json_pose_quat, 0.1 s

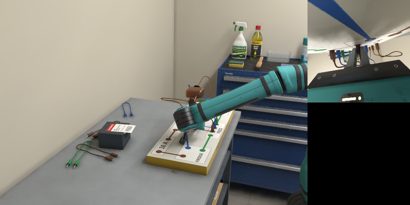R 494 -265 61, -30 -81 -50, 94 -34 0, 13. Base. Camera 721 1123 703, -3 -93 -35, -100 4 -1
{"arm": {"position": [0.494, -0.265, 0.061], "rotation": [0.287, 0.710, 0.496, -0.409], "gripper": 0.013}, "base": [0.000, 0.000, 0.000]}

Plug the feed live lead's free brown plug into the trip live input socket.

{"arm": {"position": [0.493, -0.265, 0.050], "rotation": [0.283, 0.712, 0.499, -0.406], "gripper": 0.000}}
